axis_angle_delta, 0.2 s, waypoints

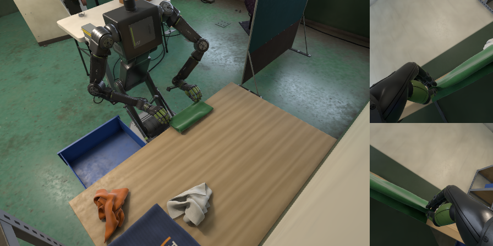R 442 -147 819, 85 12 -51, 51 0 86, 1, tips 15 39 123, 21 55 127, 4 56 125, -14 55 123, -30 58 112. L 440 93 817, 85 -11 -52, -52 0 -86, 4, tips 16 -37 124, 21 -56 127, 4 -57 127, -14 -56 123, -31 -57 111. Base. Camera 1215 -667 1849, -50 42 -76, 68 73 -5

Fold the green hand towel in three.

right position: -0.1 0.0 -0.2; rotation: 0.10 -0.99 0.01 2.2; gripper: 6.1; thumb: 0.0 -3.4 0.1; index: 0.0 3.0 -0.1; middle: 0.0 2.6 0.1; ring: 0.0 2.6 0.0; little: 0.2 2.7 -0.2
left position: -0.2 0.1 -0.3; rotation: 0.01 -1.00 0.00 2.3; gripper: 6.1; thumb: -0.1 3.3 0.1; index: -0.1 -2.8 0.0; middle: 0.0 -3.0 -0.1; ring: 0.1 -2.7 -0.1; little: 0.2 -2.7 -0.1
base: 0.0 0.0 0.0
